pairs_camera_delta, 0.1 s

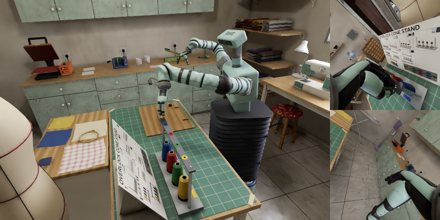R 160 -422 1721, 4 87 49, -89 -18 41, 81, tips 13 -10 103, 18 89 104, 3 90 105. L -14 11 945, 4 88 48, 5 -48 87, 20, tips 13 -22 104, 21 -55 105, 5 -54 105. Base. Camera 1607, -4 -88 -48

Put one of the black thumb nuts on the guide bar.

R: position x=+0 y=+0 z=+0 | L: position x=+0 y=-1 z=+1 grip=-15 thumb thumb_x=+2 thumb_y=-10 thumb_z=-3 index index_x=-1 index_y=+6 index_z=-2 middle middle_x=+0 middle_y=+4 middle_z=-2 | base forward=+0 left=+0 turn_left=+0.0
